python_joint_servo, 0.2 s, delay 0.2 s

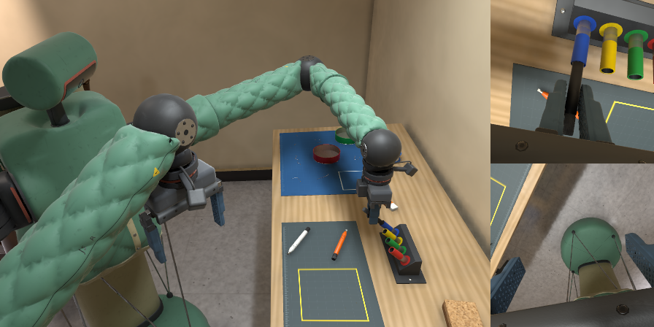R joints 94 22 -62 118 108 -113 101, 541 44 330, 0 0 -100, 0 -100 0, 110. L joints -47 98 48 119 94 -88 79, 601 528 97, 0 0 -100, 71 -71 0, 15. Torso joints 528. Camera 974 -157 759, -67 52 -54, 65 75 -9
right.servo_j([1.647, 0.379, -1.090, 2.055, 1.884, -1.979, 1.758])
right.gripper.move(0.110)
left.servo_j([-0.820, 1.704, 0.833, 2.074, 1.646, -1.531, 1.385])
left.gripper.move(0.015)
torso.move(0.528)

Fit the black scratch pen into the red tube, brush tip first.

left.servo_j([-0.818, 1.705, 0.834, 2.072, 1.651, -1.533, 1.384])
left.gripper.move(0.000)
